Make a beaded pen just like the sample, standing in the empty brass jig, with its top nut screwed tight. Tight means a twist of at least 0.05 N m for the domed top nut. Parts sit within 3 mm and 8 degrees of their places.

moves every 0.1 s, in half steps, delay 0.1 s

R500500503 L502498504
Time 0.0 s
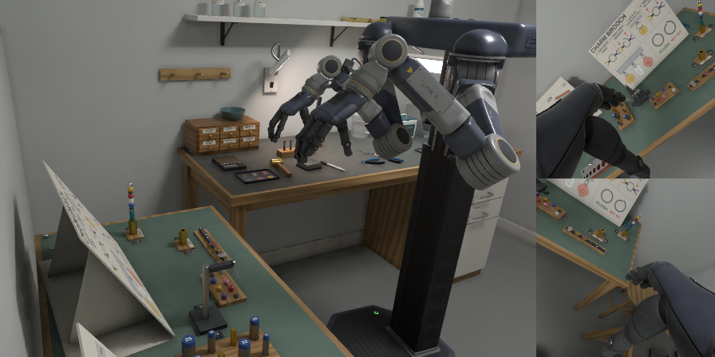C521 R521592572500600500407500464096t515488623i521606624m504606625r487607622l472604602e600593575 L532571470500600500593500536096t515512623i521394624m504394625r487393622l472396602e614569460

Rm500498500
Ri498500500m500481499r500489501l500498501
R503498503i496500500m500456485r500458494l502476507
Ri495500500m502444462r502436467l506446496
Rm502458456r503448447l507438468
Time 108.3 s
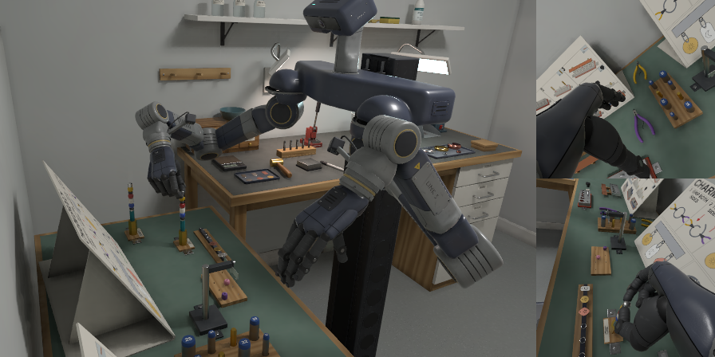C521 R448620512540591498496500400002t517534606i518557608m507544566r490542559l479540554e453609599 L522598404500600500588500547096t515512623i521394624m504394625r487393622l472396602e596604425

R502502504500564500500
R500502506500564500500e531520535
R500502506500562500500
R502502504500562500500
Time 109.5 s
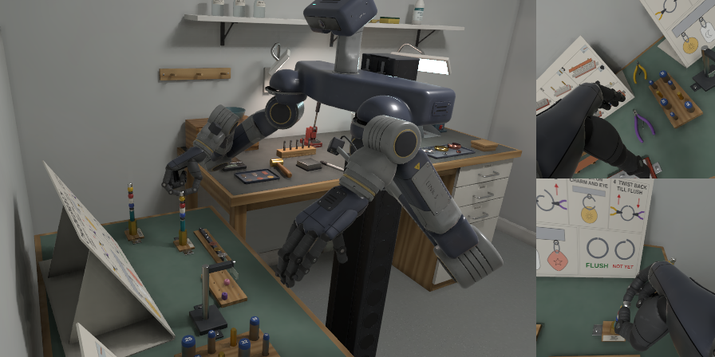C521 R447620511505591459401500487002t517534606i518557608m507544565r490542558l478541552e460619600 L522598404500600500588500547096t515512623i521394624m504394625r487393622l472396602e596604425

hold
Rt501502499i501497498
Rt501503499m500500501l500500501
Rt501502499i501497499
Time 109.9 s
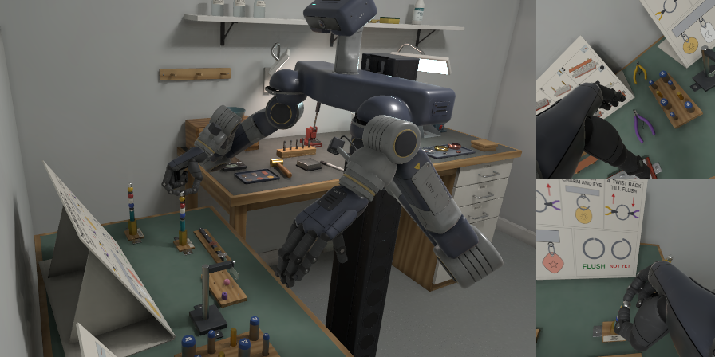C521 R447620511504591459401500490002t518534606i519557608m507544565r490542558l478541553e459619598 L522598404500600500588500547096t515512623i521394624m504394625r487393622l472396602e596604425

Rt500501500i500499500m499500500l501500500
Rt499499500i499501500m500500499l500500499
Rt499497501i499502500
Rt500496501i500503500
Rt500495501i499504500
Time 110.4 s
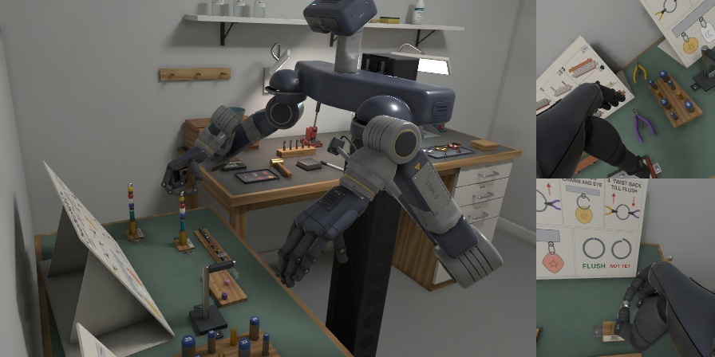C521 R447620511504591459401500490004t517532607i518558608m507544565r490542558l478541552e459619598 L522598404500600500588500547096t515512623i521394624m504394625r487393622l472396602e596604425

Rt500498500i499505500m500499504r500498503l500500502
Rt500500499m500500506r500499505l500500503
R502496504m499499507l500500504
R502484504502500501500m499500506r500500504l501498505
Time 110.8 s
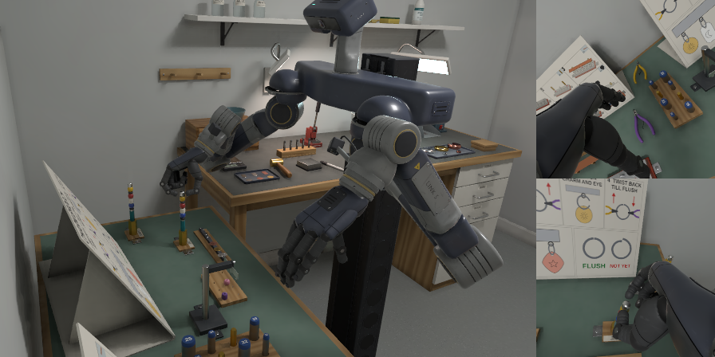C521 R447620511504591459401500490009t517529607i518564608m507544569r490541561l478541554e459619598 L522598404500600500588500547096t515512623i521394624m504394625r487393622l472396602e596604425

R500470503504498501500l501498503
R500470500514494502500r500500502l501499503e463456476
R500478500523490504500r500500502e454434477
R500480500529488506500l500500501e450420478
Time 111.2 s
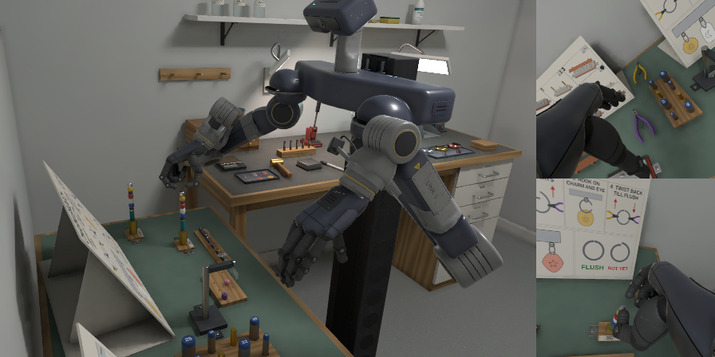C521 R447614512504594467401499487009t517530606i517564608m506543574r490541565l479539559e454613595 L522598404500600500588500547096t515512623i521394624m504394625r487393622l472396602e596604425

R502480501529488506500e456414478
R502480501529488506500e463414479
R502482501529488506500e471418478
R502484501523490504500e480434483
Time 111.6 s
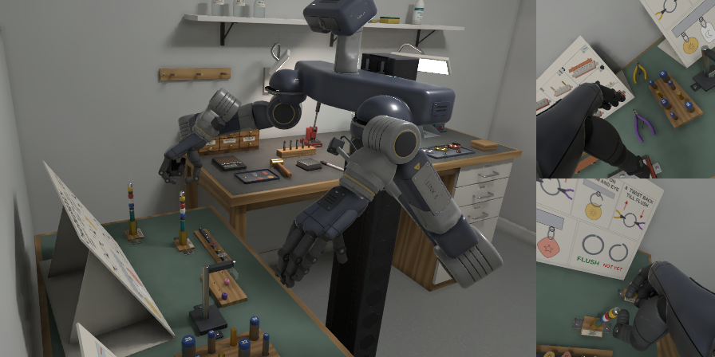C521 R447611512501599489403499477009t517530606i517564608m506543574r490541566l478539559e444595590 L522598404500600500588500547096t515512623i521394624m504394625r487393622l472396602e596604425

R502488501516492503500e489454488
Re495478496
R500498503503498500500
hold
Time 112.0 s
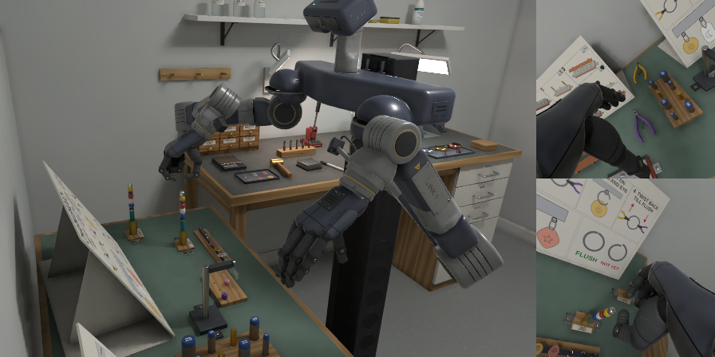C521 R447609513499600499404499472009t517530606i517564608m506543574r490541566l478539559e441584587 L522598403500600500588500547096t515512623i521394624m504394625r487393622l472396602e596604425

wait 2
Rt501497505i500504506m500500505
Rt501486514i499516514m499505522
Rt500472517i500530516m499527543
Rt498466512i505532510m499552545
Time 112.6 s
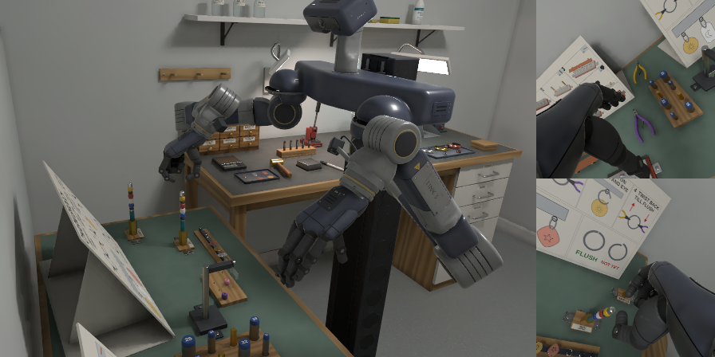C521 R447609513500600500404500472016t518526612i517570616m506543581r490541566l478539559e441584587 L522598403500600500588500547096t515512623i521394624m504394625r487393622l472396602e596604425

Rt498473504i504522502m501552528
Ri505511499m501539509
Rt499493498i503504498m501519500
Rt499497499i503504499
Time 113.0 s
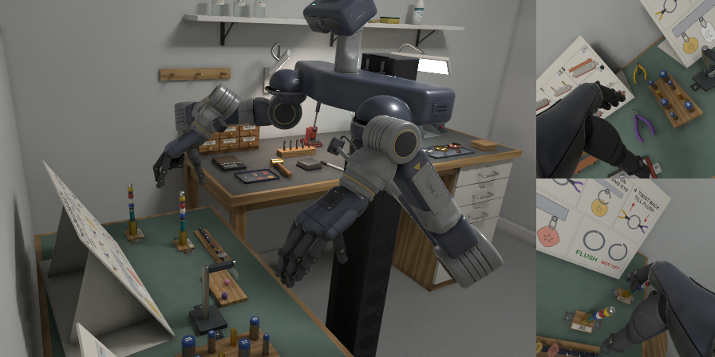C521 R447609513500600500404500472095t516491624i521602625m506598626r490541566l478539559e441584587 L522598404500600500588500547096t515512623i521394624m504394625r487393622l472396602e596604425

hold
hold
hold
R502496504 L500496503
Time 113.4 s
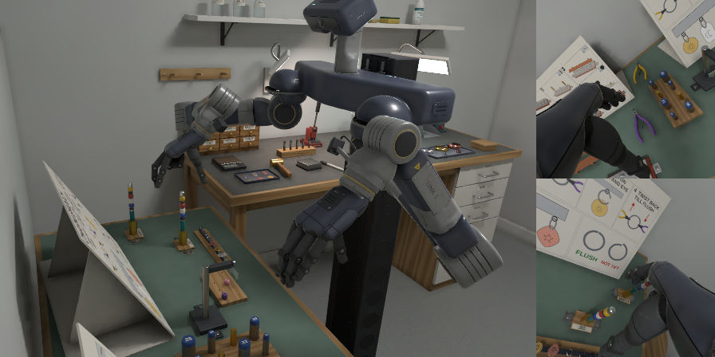C521 R447609513500600500404500472096t515488623i524606624m506606625r490541566l478539559e441584587 L522598404500600500588500547096t515512623i521394624m504394625r487393622l472396602e596604425

R502490504e500494500 L500490503e498492499
R502484501e500484500 L502482501e500482500
R502476501e500476500 L503474503e500474500
R500466503e500468500 L502466504e498468499
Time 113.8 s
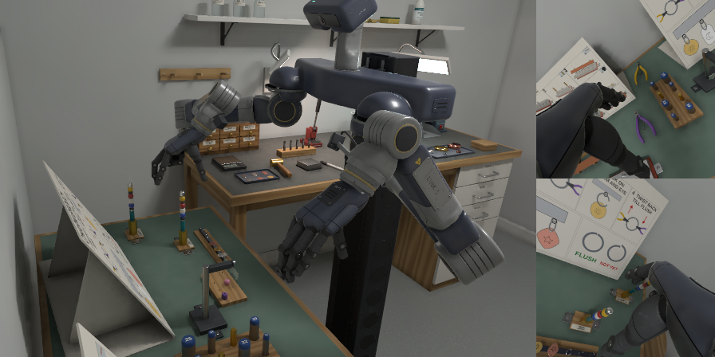C521 R447606513500600500404500472096t515488623i524606624m506606625r490541566l478539559e441582587 L522596403500600500588500547096t515512623i521394624m504394625r487393622l472396602e596602425

R500458503e500462500 L500458503e497462497
R500452503e500458497 L500452503e497456497
R502450501e500456497 L500450503e498452496
R503456503e500458500 L502456501e498456499
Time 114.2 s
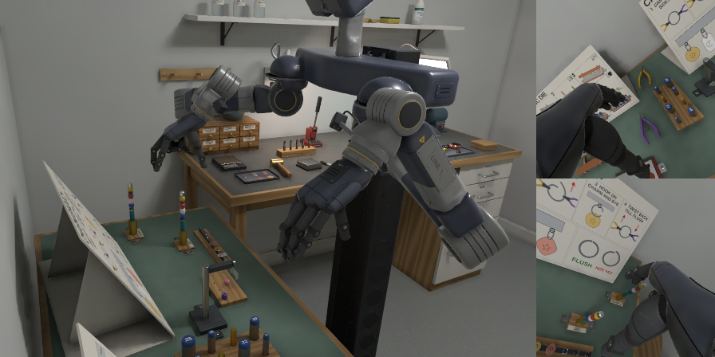C521 R447596513500600500404500472096t515488623i524606624m506606625r490541566l478539559e441574587 L522586404500600500589500547096t515512623i521394624m504394625r487393622l472396602e596593425

R502458504e500458500 L502458501e498458499
R500458503e500460500 L502458504e498460499
R500458503e500460500 L502456504e498460499
R502462501e500460500 L500460503e498460499
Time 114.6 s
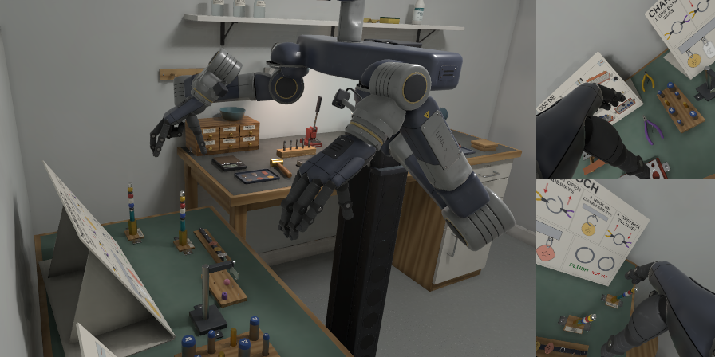C521 R447587513500600500404500472096t515488623i524606624m506606625r490541566l478539559e441564586 L522577404500600500588500547096t515512623i521394624m504394625r487393622l472396602e596584424

R502464501e500464500 L502462501e500462500
R500460503e500462500 L503460503e498462499
R502462504e502464501 L502462504e497464500
R502462504e502462501 L500460503e497462500
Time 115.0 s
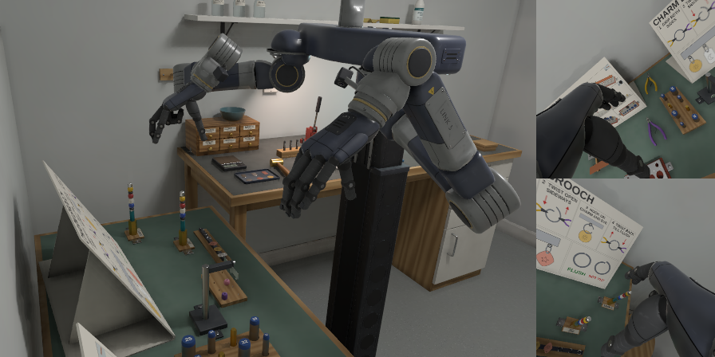C521 R447578513500600500404500472096t515488623i524606624m506606625r490541566l478539559e441555586 L522568403500600500588500547096t515512623i521394624m504394625r487393622l472396602e596575424

R500458503e500458500 L500456503e498456499
R500458503e500458500 L500458503e500458500
R503458503e500458500 L503458503e500458500
R503458503e500458500 L503456503e498458499
